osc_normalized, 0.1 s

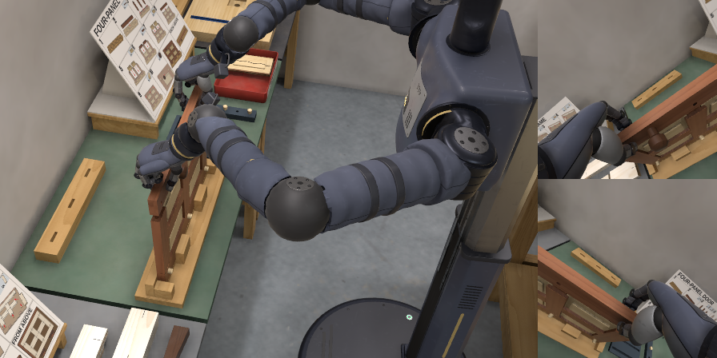R 586 -115 1118, -1 -1 -100, 100 -9 -1, 14, tips 15 30 125, 24 59 125, 7 59 126, -10 43 56, -22 42 51. L 607 143 1113, -1 -1 -100, -100 9 1, 14, tips 15 -31 125, 24 -60 125, 7 -61 125, -10 -43 56, -22 -42 51. Camera 353 1106 2125, 3 -71 -71, -99 -9 5

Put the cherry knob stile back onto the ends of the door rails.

[0.000, 0.000, 0.000, 0.000, 0.000, 0.000, 0.99, 0.000, 0.000, 0.000, 0.000, 0.000, 0.000, 0.000, 0.000, 0.000, 0.000, 0.000, 0.000, 0.000, 0.000, 0.000, 0.000, 0.000, 0.000, 0.000, 0.000, 0.000, 1.00, 0.000, 0.000, 0.000, 0.000, 0.000, 0.000, 0.000, 0.000, 0.000, 0.000, 0.000, 0.000, 0.000, 0.000, 0.000]
